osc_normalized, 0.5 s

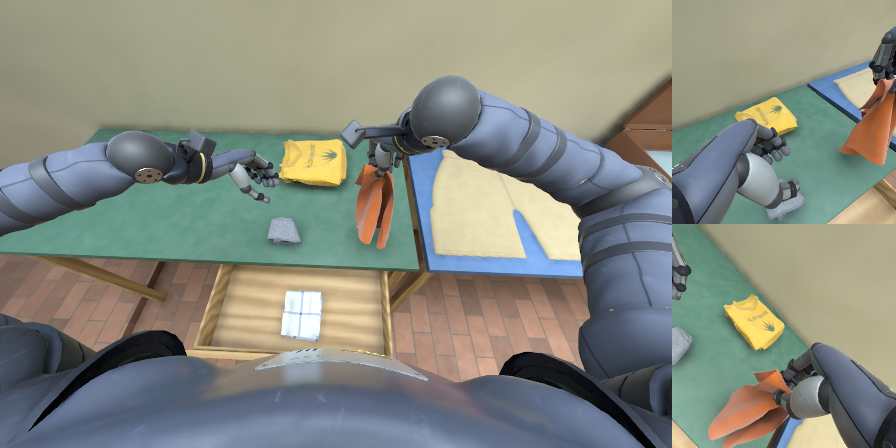R 466 -66 1101, 0 -1 -100, 97 26 0, 0, tips 15 41 124, 21 56 126, 4 56 125, -13 50 122, -27 51 109. L 442 170 1062, -8 -50 -86, -99 17 0, 33, tips 15 -23 124, 21 -71 125, 4 -71 125, -13 -72 121, -27 -74 110. Base. Head 3 58. Camera 119 4 1448, 53 3 -85, 5 -100 0

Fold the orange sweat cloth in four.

[0.005, 0.000, 0.270, 0.000, 0.000, 0.000, 0.99, 0.000, 0.000, 0.000, 0.000, 0.000, 0.000, 0.000, 0.000, 0.000, 0.000, 0.000, 0.000, 0.000, 0.000, 0.000, 0.003, 0.002, 0.279, 0.000, 0.000, 0.000, 0.31, 0.000, 0.000, 0.000, 0.000, 0.000, 0.000, 0.000, 0.000, 0.000, 0.000, 0.000, 0.000, 0.000, 0.000, 0.000, 0.000, 0.000, 0.000, 0.000, 0.000]
